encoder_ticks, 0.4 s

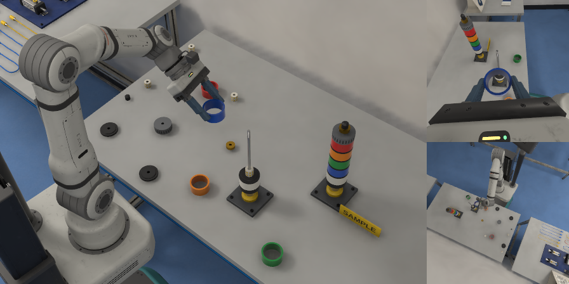R joints -16 -1 127 -51 66 -63, 439 -53 1086, 19 -68 -71, -96 -27 0, 58. Torso joints 459. Base. Camera -240 -897 2194, 41 51 -75, 74 -67 -6
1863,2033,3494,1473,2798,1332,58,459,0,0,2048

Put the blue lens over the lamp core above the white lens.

2017,2033,3468,1432,2714,1226,46,459,0,0,2048
